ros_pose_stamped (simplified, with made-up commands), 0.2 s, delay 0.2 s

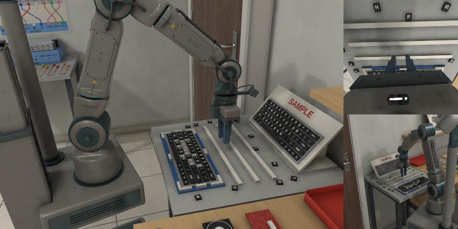R 442 -157 51, 0 0 -100, -19 -98 0, 26. Base. Camera -25 -799 518, 37 82 -44, 90 -43 -5
pose: {position: {x: 0.4416, y: -0.1572, z: 0.0509}, orientation: {x: -0.995, y: 0.097, z: 0.001, w: 0.002}}
gripper: {position: 0.0261}
base: {forward: 0.0000, left: 0.0000, turn_left: 0.000}

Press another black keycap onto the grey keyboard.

pose: {position: {x: 0.5239, y: -0.1984, z: 0.0417}, orientation: {x: -0.998, y: 0.069, z: -0.003, w: 0.002}}
base: {forward: -0.0001, left: 0.0000, turn_left: 0.000}
